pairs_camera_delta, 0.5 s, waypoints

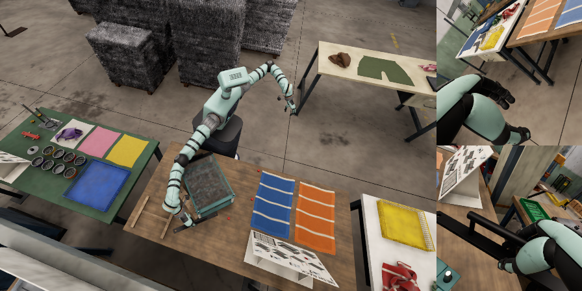R -147 438 1028, 23 42 88, 48 74 -47, 3, tips 11 36 104, 19 67 108, 5 37 63. L 575 -270 1452, -3 53 85, -69 -63 37, 40, tips 13 -13 105, 18 -66 105, 4 -65 105. Base. Camera 2125, 2 -53 -85

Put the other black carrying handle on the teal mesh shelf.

R: position x=+77 y=-72 z=+35 rotation rx=+3.8 ry=+5.7 rz=-6.1 grip=-3 thumb thumb_x=+4 thumb_y=+15 thumb_z=-6 index index_x=-1 index_y=-12 index_z=-1 middle middle_x=+0 middle_y=+0 middle_z=+0 | L: position x=+0 y=+0 z=+0 grip=+1 thumb thumb_x=+0 thumb_y=+1 thumb_z=+0 index index_x=+0 index_y=+0 index_z=+0 middle middle_x=+0 middle_y=+0 middle_z=+0 | base forward=+0 left=+0 turn_left=+0.0
